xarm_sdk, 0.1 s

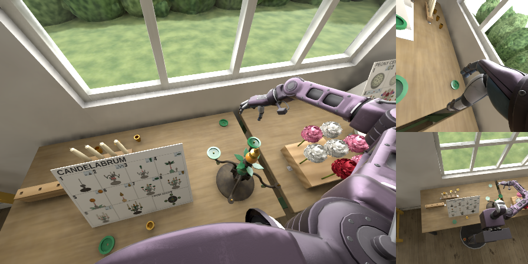R 498 -330 215, 0 3 -100, 66 75 2, 72, tips 13 -3 105, 20 82 105, 6 81 105, -8 34 56, -18 33 50. Base. Camera 121 -18 697, 56 -11 -82, -19 -98 0
arm.set_servo_cartesian([497.8, -330.4, 215.0, 179.0, -1.1, 138.6])
arm.set_gripper_position(754)
arm.move_thumb(12.8, -2.6, 104.6)
arm.move_index(20.1, 81.6, 105.2)
arm.move_middle(5.5, 81.4, 105.2)
arm.move_ring(-8.4, 34.0, 55.6)
arm.move_little(-18.1, 32.8, 49.7)
base.move(0.0, 0.0, 0.0)

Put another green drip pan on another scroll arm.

arm.set_servo_cartesian([498.5, -329.8, 214.8, 179.1, -1.1, 138.6])
arm.set_gripper_position(755)
arm.move_thumb(13.0, -2.6, 104.6)
arm.move_index(20.0, 81.2, 105.2)
arm.move_middle(5.8, 81.7, 105.2)
arm.move_ring(-8.4, 33.8, 54.8)
arm.move_little(-17.3, 32.8, 48.9)
base.move(0.3, -1.0, 6.0)
